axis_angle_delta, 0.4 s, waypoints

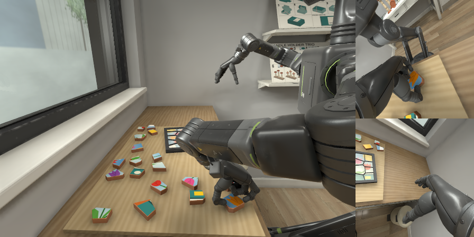R 392 -335 256, 0 0 -100, 97 -26 0, 96, tips 15 -12 123, 21 106 124, 4 106 125, -13 107 122, -28 104 102. L 273 316 20, 0 0 -100, 87 49 0, 28, tips 16 -17 107, 16 -77 108, 7 -44 74, -10 -40 66, -21 -39 59. Base. Camera 254 754 395, 35 -88 -31, -93 -36 -3

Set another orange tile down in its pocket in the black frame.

right position: 0.0 0.0 0.0
left position: 0.1 -0.1 1.4; rotation: 0.03 -0.03 1.00 0.5; gripper: 1.3; thumb: 0.0 -0.5 -0.2; index: 0.1 0.7 -0.2; middle: 0.0 0.0 -0.5; ring: 0.0 0.0 -0.5; little: 0.1 -0.1 -0.5
base: 0.0 0.0 0.0
